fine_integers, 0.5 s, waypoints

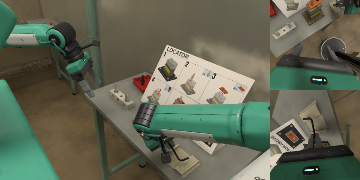R 532 7 911, 54 2 -84, -79 35 -50, 5. L 411 289 1054, 30 -30 -91, -70 -71 0, 80. Base. Camera 125 -300 1442, 54 66 -53, 78 -63 0
53236,688,91109,-15045,21591,-4235,516,41125,28933,105372,27001,-11035,5929,7971,0,0,0

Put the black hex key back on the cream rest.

52222,-160,87915,-19086,19709,-5239,0,41093,28926,105383,27053,-11061,5823,7971,16,-7,-4
